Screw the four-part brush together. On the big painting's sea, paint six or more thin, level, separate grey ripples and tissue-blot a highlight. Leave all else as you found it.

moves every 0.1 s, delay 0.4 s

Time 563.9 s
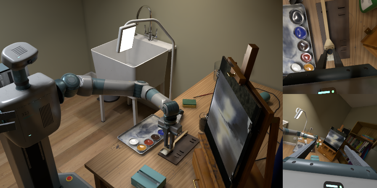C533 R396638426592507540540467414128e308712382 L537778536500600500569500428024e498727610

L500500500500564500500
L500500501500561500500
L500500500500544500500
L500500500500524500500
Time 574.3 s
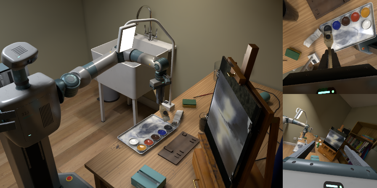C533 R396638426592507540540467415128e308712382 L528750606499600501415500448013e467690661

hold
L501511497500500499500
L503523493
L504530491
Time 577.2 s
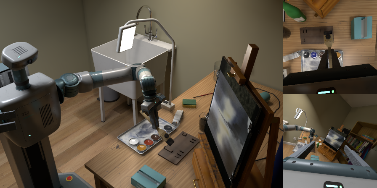C533 R396638426592507540540467414128e308711382 L519745537517598489443501418013e496706624

L508466431495487490500e509458431
L510465433495487489500e504456432
L514462435496486488500e499455432
L518458438496485487500e494452435
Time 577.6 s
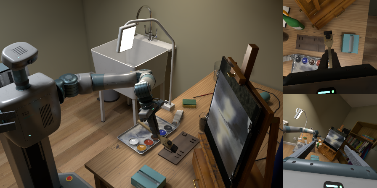C533 R396638426592507540540467414128e308712382 L518737512527595487455501410013e505702601

L523455441496484486500e489455434
L527453445497483484500e484458434
L532452452497482482500e479457435
L537453459498481480500e477464441
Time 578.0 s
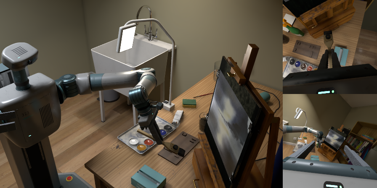C533 R396638426592507540540467414128e308711382 L522726489540591488470501405013e507687578

L540460471499485483500e480474452
L538471482499490489500e486487466
L527484492
hold
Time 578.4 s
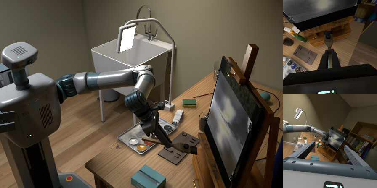C533 R396638426592507540540467414128e308711382 L530712470556583495490501401013e502672556

L506498501500500499500
L501499502
hold
hold
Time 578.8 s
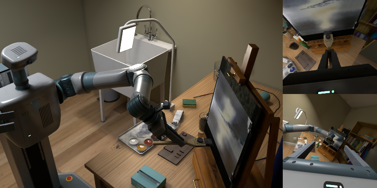C533 R396638425592507540540467414128e308711382 L542701461567574503505500400013e496665543

hold
hold
L501500503
hold
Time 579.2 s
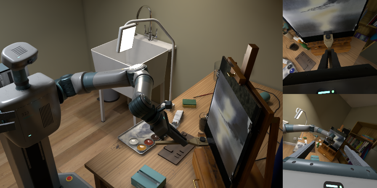C533 R396638426592507540540467414128e308711383 L543700461568573503505500400013e496665543

hold
hold
L500499502
L502499502
L504498502
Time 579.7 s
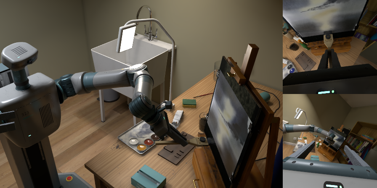C533 R396638425592507540540467414128e308711383 L543700461568573504505501400013e496665543

L506498502
L506498502499500499500
L506498502
L507499502
L506499502
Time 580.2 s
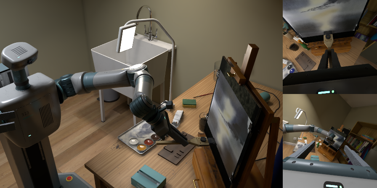C533 R396638425592507540540467414128e308711382 L544700461568573503505501400013e496665543

L506499502
L504499502
L504499502
L504499502
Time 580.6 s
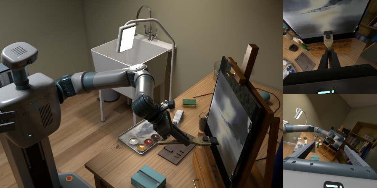C533 R396638425592507540540467414128e308711382 L546700461569573503505500400013e496665544

L504500502
L504500502
L500499502
hold
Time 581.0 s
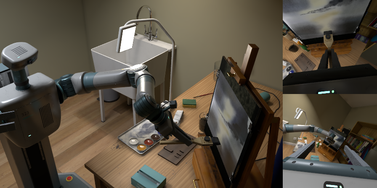C533 R396638425592507540540467414128e308711382 L548700461569573503505500400013e496665544

hold
hold
hold
hold
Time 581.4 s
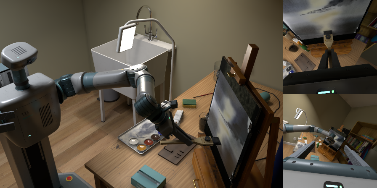C533 R396638425592507540540467414128e308711383 L548700461568573503505500400013e496665543

hold
L501499502
L501499506
L501500510
L500500514
L500499516
L497499512
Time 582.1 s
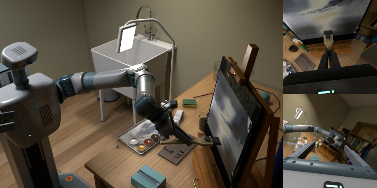C533 R396638425592507540540467414128e308711382 L548700461568573503504500400013e496665544

L494497508
L495491501
L497485498
L499485497
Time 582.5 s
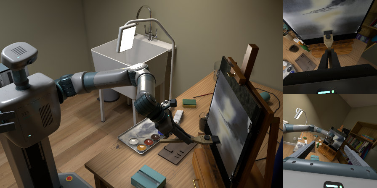C533 R396638425592507540540467414128e308711382 L548700464569573503504500400013e498666547

hold
hold
hold
hold
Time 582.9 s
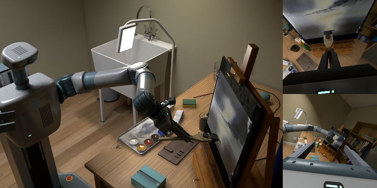C533 R396638426591507540540467414128e308711383 L547698465569573503505500400013e497664548

L503499502
L506500501
L506500497
L504500492
L502499488
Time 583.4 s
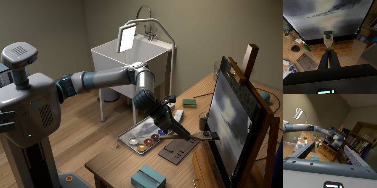C533 R396638425592507540540467414128e308711382 L547696465569573503505500400013e497663547

L501499487
L498499490
L495498495
L495491503
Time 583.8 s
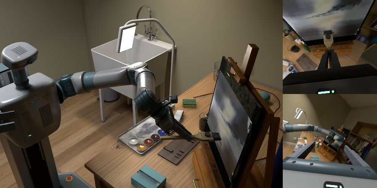C533 R396638426592507540540467414128e308711383 L549696464568573503505500400013e496664545

L497484507
L502485508
L506491507
L506496509
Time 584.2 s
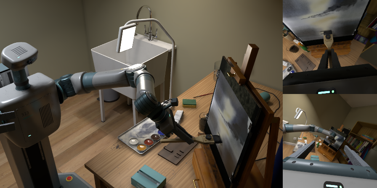C533 R396638425592507540540467414128e308711382 L548696460569573503505500400013e495664541

L503498512500500500500
L500499516
L500499518
L497499515
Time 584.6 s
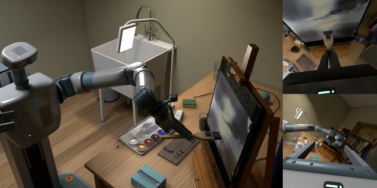C533 R396638426592507540540467414128e308711382 L548692461568573503504500400013e495662542

L494497509
L494491500
L497485494
L503486494
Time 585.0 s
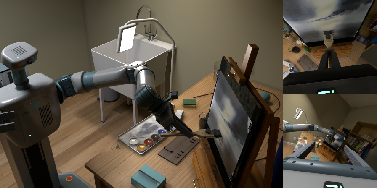C533 R396638425592507540540467414128e308711382 L549692465569573503504500400013e496662547

L506491497
L507497497
L504499494
L502499490
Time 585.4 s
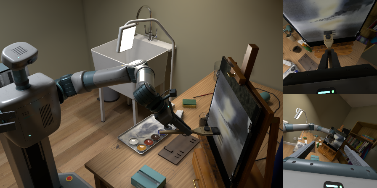C533 R396638426591507540540467414128e308711382 L548690466568573503505500400013e496661547

L501499488
L498499491
L495500493
L495501484
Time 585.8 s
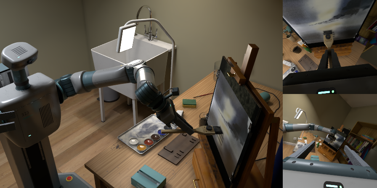C533 R396638426592507540540467414128e308711382 L549688464568573503505500400013e495660544

L497502471
L499503459
L501504456
L504502469
